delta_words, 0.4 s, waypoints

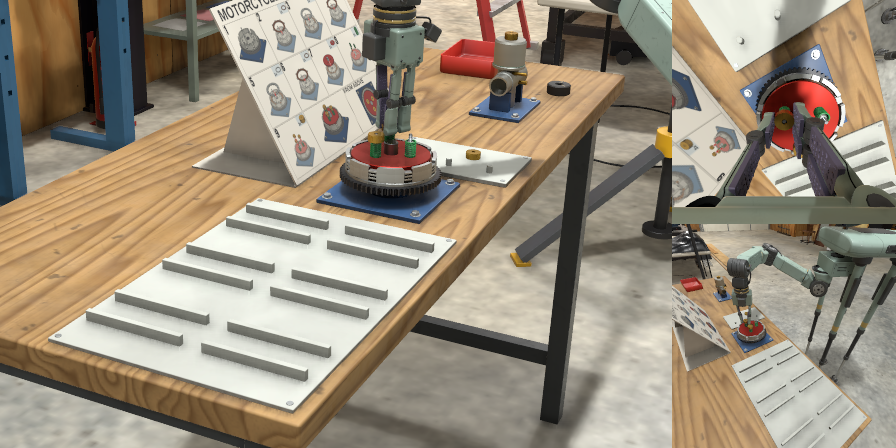R 93 520 1602, 0 100 0, 58 0 -82, 23. Base. Camera 626, 1 40 92, 100 -2 0

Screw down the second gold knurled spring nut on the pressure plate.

R cw 3 close 23
